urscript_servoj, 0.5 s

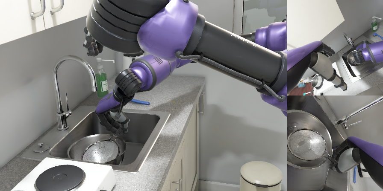R joints 81 23 -89 91 39 -101 71, 832 -229 -21, -12 -40 -91, 97 -23 -2, 30, tips 26 54 218, 37 111 219, 7 110 219, -22 108 213, -48 111 191. L joints 120 23 -80 106 83 -98 81, 663 47 440, 0 0 -100, -100 0 0, 168, tips 26 19 216, 37 -182 218, 7 -183 219, -22 -184 213, -49 -181 180. Torso joints 479. Camera 262 1060 695, 30 -88 -37, -95 -30 -6
servoj([1.4061, 0.3944, -1.5570, 1.5843, 0.6767, -1.7679, 1.2337]) # right
rq_move(209) # right
set_thumb([0.026, 0.054, 0.218]) # right
set_index([0.037, 0.111, 0.219]) # right
set_middle([0.007, 0.110, 0.219]) # right
set_ring([-0.022, 0.108, 0.213]) # right
set_little([-0.048, 0.111, 0.191]) # right
servoj([2.0994, 0.4072, -1.3974, 1.8523, 1.4475, -1.7172, 1.4219]) # left
rq_move(0) # left
set_thumb([0.026, 0.019, 0.216]) # left
set_index([0.037, -0.182, 0.218]) # left
set_middle([0.007, -0.183, 0.219]) # left
set_ring([-0.022, -0.184, 0.213]) # left
set_little([-0.049, -0.181, 0.180]) # left
set_torso([0.479])

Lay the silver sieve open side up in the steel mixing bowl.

servoj([1.4109, 0.3961, -1.5518, 1.5878, 0.6808, -1.7738, 1.2299]) # right
rq_move(195) # right
set_thumb([0.026, 0.049, 0.218]) # right
set_index([0.037, 0.115, 0.220]) # right
set_middle([0.007, 0.114, 0.219]) # right
set_ring([-0.022, 0.116, 0.213]) # right
set_little([-0.048, 0.119, 0.191]) # right
